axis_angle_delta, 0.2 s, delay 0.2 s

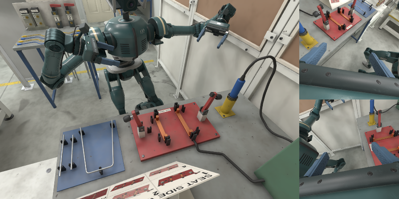R 392 -209 319, 10 89 -44, 98 -15 -8, 110. L 416 322 272, 28 -76 -59, -94 -35 2, 110. Base. Camera 977 -358 635, -62 34 -70, 48 88 0

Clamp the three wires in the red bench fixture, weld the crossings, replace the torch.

right position: 0.0 0.0 0.0; rotation: 0.60 0.36 0.71 0.1
left position: 0.0 0.0 0.0
base: 6.5 -3.0 -5.8
